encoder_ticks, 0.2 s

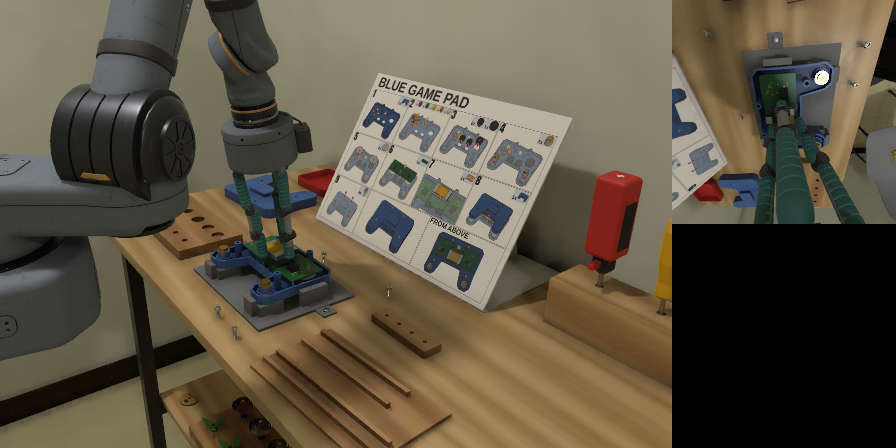R joints 25 -73 25 130 -21 22 100, 428 149 67, 13 1 -99, -67 -74 -10, 34. Torso joints 696. Base. Camera 135 -668 486, 39 82 -41, 90 -43 0
2332,1212,2336,3532,1807,2303,3181,34,696,0,0,2048

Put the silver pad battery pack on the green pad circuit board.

2337,1206,2344,3535,1801,2287,3202,27,696,0,0,2048
